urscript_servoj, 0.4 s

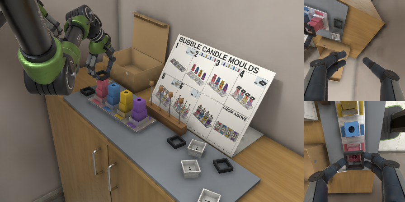R joints -39 19 83 -28 -72 -134, 536 91 140, -1 0 -100, -100 8 1, 41, tips 0 -29 145, 12 29 146, -12 29 146. L joints 2 -9 132 -39 -95 -86, 479 303 262, 53 1 -85, -12 99 -6, 39, tips 0 29 146, 12 -27 146, -12 -27 147. Torso joints 837. Base. Camera -136 -716 678, 65 54 -54, 65 -76 3
servoj([-0.6889, 0.3230, 1.4418, -0.4857, -1.2628, -2.3446]) # right
rq_move(173) # right
set_thumb([0.000, -0.029, 0.145]) # right
set_index([0.012, 0.029, 0.146]) # right
set_middle([-0.012, 0.029, 0.146]) # right
servoj([0.0314, -0.1553, 2.2987, -0.6887, -1.6515, -1.5007]) # left
rq_move(176) # left
set_thumb([0.000, 0.029, 0.146]) # left
set_index([0.012, -0.027, 0.146]) # left
set_middle([-0.012, -0.027, 0.147]) # left
set_torso([0.837])
set_base([0.000, 0.000, 0.0000])

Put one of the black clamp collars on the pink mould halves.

servoj([-0.6832, 0.3189, 1.4317, -0.4805, -1.2435, -2.3489]) # right
rq_move(203) # right
set_thumb([0.000, -0.020, 0.143]) # right
set_index([0.012, 0.021, 0.144]) # right
set_middle([-0.012, 0.022, 0.144]) # right
set_middle([-0.012, -0.027, 0.146]) # left
set_base([0.000, 0.000, 0.0001])
